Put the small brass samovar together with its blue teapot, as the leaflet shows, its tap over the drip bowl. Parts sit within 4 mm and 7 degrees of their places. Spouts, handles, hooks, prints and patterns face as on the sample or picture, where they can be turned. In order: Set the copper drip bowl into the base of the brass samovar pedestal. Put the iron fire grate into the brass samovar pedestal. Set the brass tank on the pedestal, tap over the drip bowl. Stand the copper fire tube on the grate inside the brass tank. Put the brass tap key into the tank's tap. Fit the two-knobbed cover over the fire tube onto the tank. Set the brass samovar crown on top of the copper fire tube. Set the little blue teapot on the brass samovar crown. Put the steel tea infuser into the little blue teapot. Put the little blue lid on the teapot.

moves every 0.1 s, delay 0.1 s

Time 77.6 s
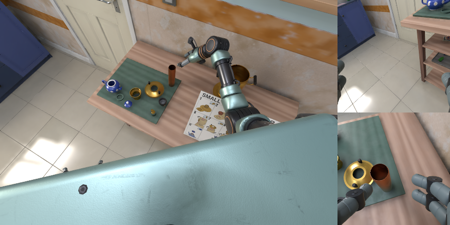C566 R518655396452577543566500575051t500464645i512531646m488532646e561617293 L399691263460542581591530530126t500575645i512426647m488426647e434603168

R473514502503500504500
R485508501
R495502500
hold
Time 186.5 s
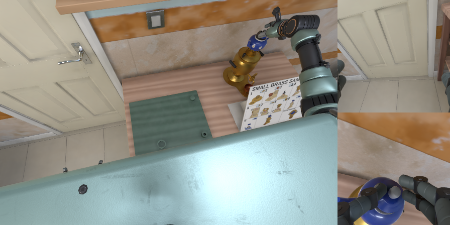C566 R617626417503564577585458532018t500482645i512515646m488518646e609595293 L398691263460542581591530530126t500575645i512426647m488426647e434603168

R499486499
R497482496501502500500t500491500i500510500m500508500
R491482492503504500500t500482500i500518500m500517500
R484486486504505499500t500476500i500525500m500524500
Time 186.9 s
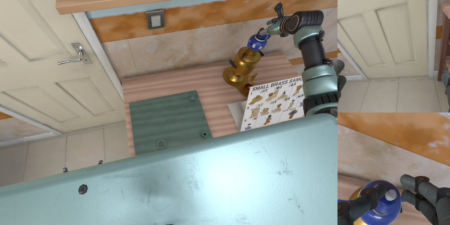C566 R617621416504563577585457530021t500480645i512518646m488519647e610594292 L398691262460542581591530530126t500575645i512426647m488426647e434603168

R478491480504505499500t500479500i500521500m500521500
R474496476504506500500m500514500
R474498474505506500500
R474498472505506499500
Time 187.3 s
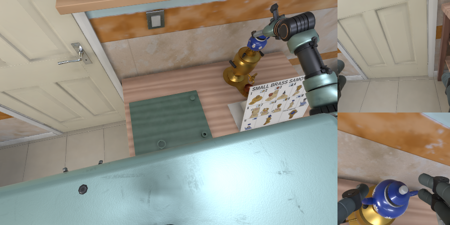C566 R610618410510559580587455522067t500457646i512541647m488541647e614595284 L398691263460542581591530530126t500575645i512426647m488426647e434603168

R474498469505506499500
R476499471505506499500
R482499476504504500500
R489498485502502500500
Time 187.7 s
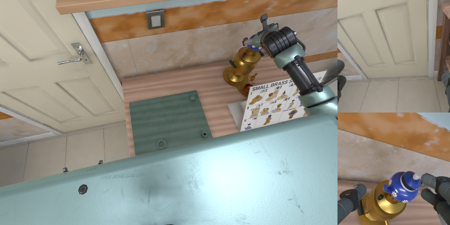C566 R599617398519553583588453510074t500454645i512545647m488545647e616598275 L398691263460542581591530530126t500575645i512426647m488426647e434603169

hold
hold
R500500500
hold
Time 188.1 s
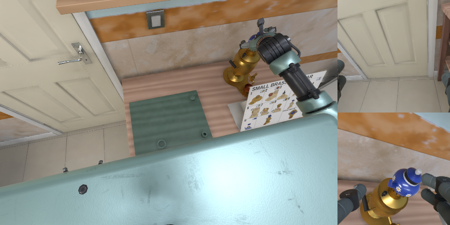C566 R595617393521550584588452506074t500454645i512545647m488545647e617599273 L398691263460542582591530530126t500575645i512426647m488426647e434603169

hold
hold
hold
hold
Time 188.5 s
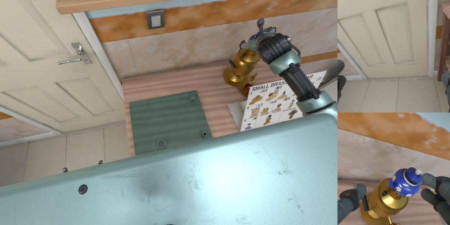C566 R595617393521550584588452506074t500454645i512545647m488545647e617599273 L398691263460542582591530530126t500575645i512426647m488426647e434603169

hold
hold
hold
hold
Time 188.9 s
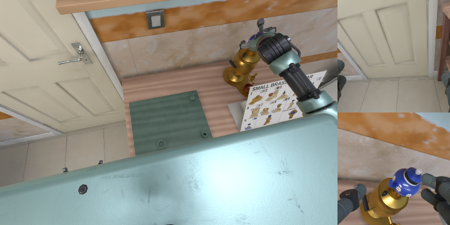C566 R595617393521550584588452506074t500454645i512545647m488545647e617599273 L398691263460542582591530530126t500575645i512426647m488426647e434603169

done
